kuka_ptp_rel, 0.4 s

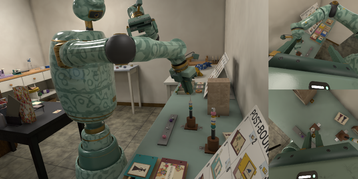R joints 100 37 -99 98 -115 72 -2, 553 -110 977, 26 28 -93, 71 -71 -2, 14. L joints 99 23 -54 126 -123 85 -1, 364 -66 1250, 26 -79 -56, -96 -22 -15, 110. Torso joints 318. Base. Camera 483 -941 1232, -21 94 -27, 98 18 -11

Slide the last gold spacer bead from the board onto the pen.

R: PTP_REL {A1 -0.01, A2 -0.20, A3 -0.03, A4 -0.55, A5 0.32, A6 0.24, A7 -0.27}
R: GRIP(10.0)
L: PTP_REL {A1 -0.05, A2 0.03, A3 -0.01, A4 -0.05, A5 0.03, A6 -0.03, A7 -0.07}
